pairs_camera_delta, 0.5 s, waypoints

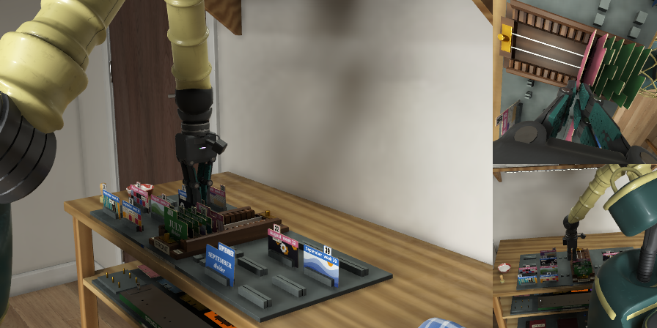R -111 73 1572, 2 97 24, -82 15 -55, 9. Camera 541, -2 -97 -24

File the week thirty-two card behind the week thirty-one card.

position x=+1 y=-15 z=-5 rotation rx=+0.0 ry=+0.0 rz=-0.1 grip=+4
